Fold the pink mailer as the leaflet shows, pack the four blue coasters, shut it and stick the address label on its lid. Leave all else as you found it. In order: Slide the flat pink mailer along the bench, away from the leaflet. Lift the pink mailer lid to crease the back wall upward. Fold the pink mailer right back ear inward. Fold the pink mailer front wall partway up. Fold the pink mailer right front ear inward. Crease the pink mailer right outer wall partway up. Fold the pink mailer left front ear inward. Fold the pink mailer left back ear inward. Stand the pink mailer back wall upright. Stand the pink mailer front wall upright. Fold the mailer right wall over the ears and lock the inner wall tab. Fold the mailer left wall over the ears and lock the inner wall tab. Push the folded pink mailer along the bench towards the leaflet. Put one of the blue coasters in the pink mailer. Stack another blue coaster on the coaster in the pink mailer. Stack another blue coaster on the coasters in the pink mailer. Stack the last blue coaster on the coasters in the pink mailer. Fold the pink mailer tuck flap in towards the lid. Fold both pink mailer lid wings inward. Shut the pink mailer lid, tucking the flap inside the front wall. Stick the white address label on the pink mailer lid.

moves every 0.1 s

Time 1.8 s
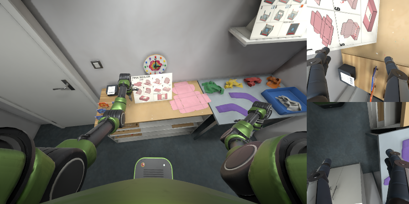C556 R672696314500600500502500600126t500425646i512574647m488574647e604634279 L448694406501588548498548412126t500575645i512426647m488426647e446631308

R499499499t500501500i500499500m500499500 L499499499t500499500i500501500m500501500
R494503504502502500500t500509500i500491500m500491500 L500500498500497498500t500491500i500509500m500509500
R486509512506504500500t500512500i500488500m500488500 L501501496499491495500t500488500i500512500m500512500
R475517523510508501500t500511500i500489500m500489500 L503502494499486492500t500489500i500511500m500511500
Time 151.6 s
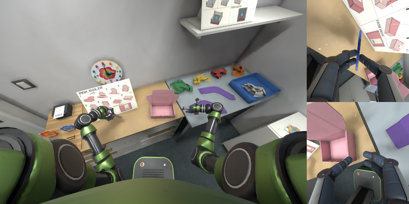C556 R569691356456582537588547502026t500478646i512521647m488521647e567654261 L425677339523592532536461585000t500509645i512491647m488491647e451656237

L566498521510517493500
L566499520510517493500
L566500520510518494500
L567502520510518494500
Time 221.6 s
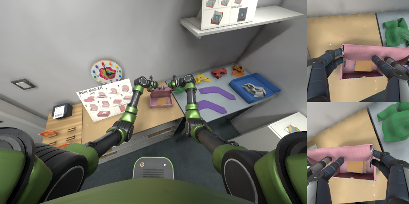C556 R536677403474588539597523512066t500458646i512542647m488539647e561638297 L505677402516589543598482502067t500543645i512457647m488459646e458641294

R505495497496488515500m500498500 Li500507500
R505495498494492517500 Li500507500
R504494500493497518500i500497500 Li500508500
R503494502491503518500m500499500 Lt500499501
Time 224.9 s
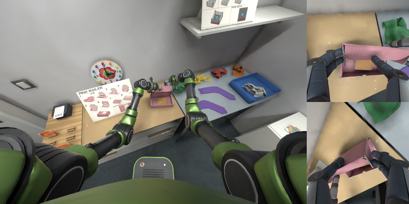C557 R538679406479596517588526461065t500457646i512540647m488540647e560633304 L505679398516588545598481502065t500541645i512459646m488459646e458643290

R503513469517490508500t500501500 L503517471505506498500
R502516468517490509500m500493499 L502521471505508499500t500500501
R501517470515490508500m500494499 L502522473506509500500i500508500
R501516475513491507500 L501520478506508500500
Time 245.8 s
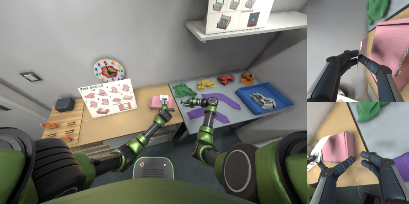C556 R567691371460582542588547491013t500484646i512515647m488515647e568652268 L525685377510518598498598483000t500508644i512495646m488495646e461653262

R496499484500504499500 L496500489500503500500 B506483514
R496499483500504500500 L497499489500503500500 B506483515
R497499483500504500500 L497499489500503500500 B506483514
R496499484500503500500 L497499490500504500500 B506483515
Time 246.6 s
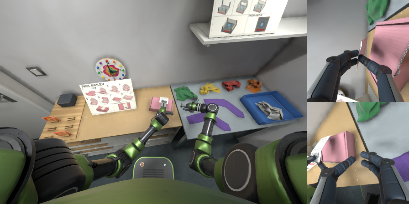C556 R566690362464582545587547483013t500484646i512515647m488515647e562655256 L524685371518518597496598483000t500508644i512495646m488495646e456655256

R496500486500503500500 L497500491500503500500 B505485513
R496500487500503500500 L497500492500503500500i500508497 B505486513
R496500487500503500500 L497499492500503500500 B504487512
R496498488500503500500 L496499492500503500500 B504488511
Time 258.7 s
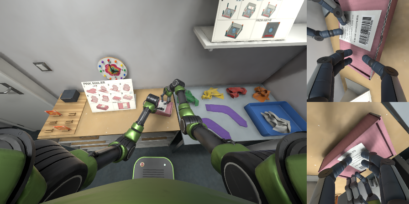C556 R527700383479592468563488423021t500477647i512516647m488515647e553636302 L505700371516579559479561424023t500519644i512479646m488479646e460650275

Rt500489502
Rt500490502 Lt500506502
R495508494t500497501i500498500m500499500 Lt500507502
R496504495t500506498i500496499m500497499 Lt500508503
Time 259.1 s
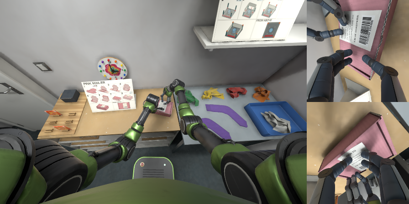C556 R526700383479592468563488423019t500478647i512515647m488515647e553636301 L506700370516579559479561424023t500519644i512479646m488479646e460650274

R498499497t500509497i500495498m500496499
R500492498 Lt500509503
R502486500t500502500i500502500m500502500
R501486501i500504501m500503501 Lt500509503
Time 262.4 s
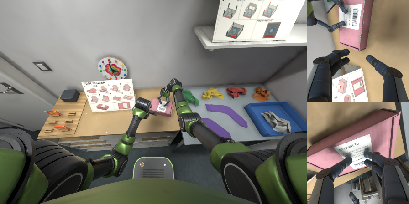C556 R524701378488592463584489446027t500478645i512522646m488522647e552633304 L491686352516579559479561424040t500529645i512472646m488472646e451655257

R497493483
R493495476
R492500476
R494509482t500500499
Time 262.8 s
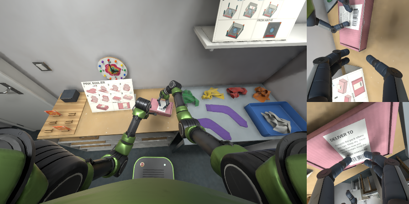C556 R522700372489592463584488446028t500476646i512522646m488522647e551639297 L491686352516579559479561424040t500529645i512472646m488472646e451655256

R497511491t500501499
R499509497
hold
Rt500498501
R501503495
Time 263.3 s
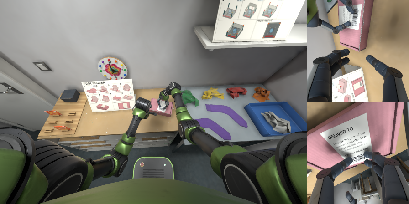C556 R521701371488592463584489446026t500479644i512522646m488522647e551640296 L491686352516579559479561424040t500529645i512472646m488472646e451655257

R500496492t500497502
R497493485t500497502
R494495478
R493500478
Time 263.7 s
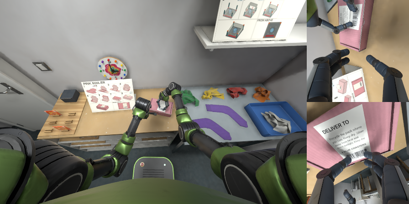C557 R520700367489592463584489446029t500476646i512522646m488522647e550642292 L491686352516579559479561424040t500529645i512472646m488472646e451655256

R495508483t500501499
R498511492
hold
hold
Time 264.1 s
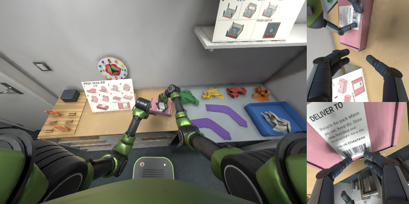C556 R519701364488592463584489446027t500478644i512522646m488522647e550644289 L491686352516579559479561424040t500529645i512472646m488472646e451655257

R501506498499500499500t500499501
R501502498
R501496498t500498502
R502489498
R501484498
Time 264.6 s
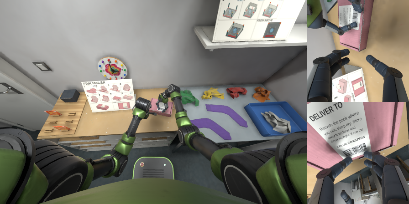C556 R519701363489592462584488446028t500477646i512522646m488522647e550644289 L491686352516579559479561424040t500529645i512472646m488472646e451655257

R500483498
R500489498
Rt500501499
hold
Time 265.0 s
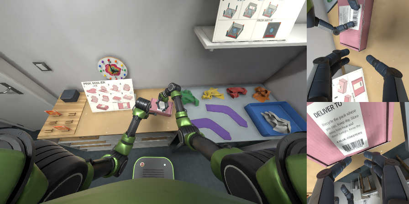C556 R519696363489592462584488446028t500476646i512522646m488522647e550644289 L491686352516579559479561424040t500529645i512472646m488472646e451655257

R500499500
hold
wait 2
L500499498
L501499498
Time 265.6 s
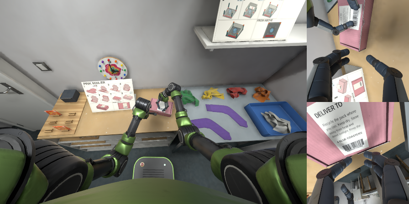C556 R519696363489592462584488446027t500477645i512522646m488522647e550644289 L491686352516579559479561424040t500529645i512472646m488472646e451655257

L501499498
hold
hold
R506489497t500495500i500504500m500504500
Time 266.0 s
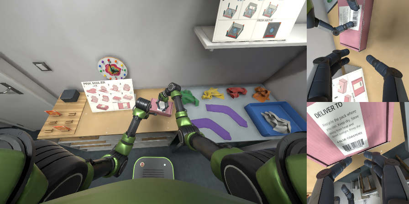C556 R519696363489592462584488447028t500477645i512522646m488522647e550644289 L491686352516579559479561424040t500529645i512472646m488472646e451655257

R514478494t500489500i500511500m500511500
R529468489
R542465484t500493500
R550465481
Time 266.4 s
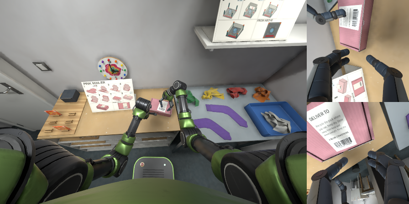C556 R529686360489592463584488446048t500467645i512532646m488532647e553646286 L491686352516579559479561424040t500529645i512472646m488472646e451655257

R552466480
R545471482
R536477486
R522486491
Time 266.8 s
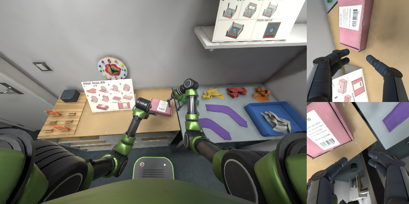C556 R542678355489592463584489446049t500466645i512533646m488533647e558647283 L491686352516579559479561424040t500529645i512472646m488472646e451655257

hold
hold
hold
hold
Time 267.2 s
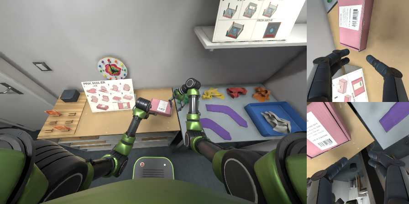C556 R545676354489592462584488446049t500466645i512533646m488533647e559647282 L491686352516579559479561424040t500529645i512472646m488472646e451655257

hold
hold
hold
hold
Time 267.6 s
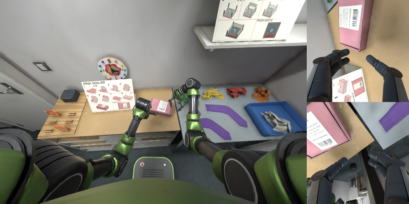C556 R545676354489592462584488447049t500466645i512533646m488533647e559647282 L491686352516579559479561424040t500529645i512472646m488472646e451655257

hold
hold
hold
hold
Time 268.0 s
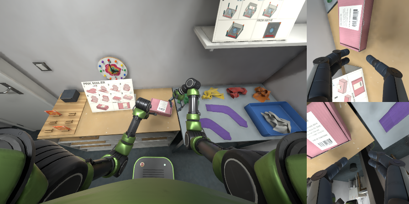C556 R545676354489592462584488447049t500466645i512533646m488533647e559647282 L491686352516579559479561424040t500529645i512472646m488472646e451655257

done
